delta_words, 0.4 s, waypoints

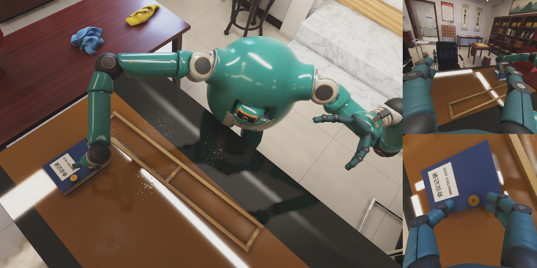R -355 1044 460, -41 88 25, 82 23 52, 59, tips 0 -38 145, 12 38 147, -12 38 147. L 421 623 363, -89 7 -45, -46 -6 89, 126, tips 0 75 145, 12 -74 147, -12 -74 147. Base. Camera 1904, 8 86 51, 100 -9 0

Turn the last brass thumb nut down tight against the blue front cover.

R right 24 down 7 away 20 tipaway 11 ccw 24 tipleft 5 open 1t500499500i500501500m500500500 B500500500
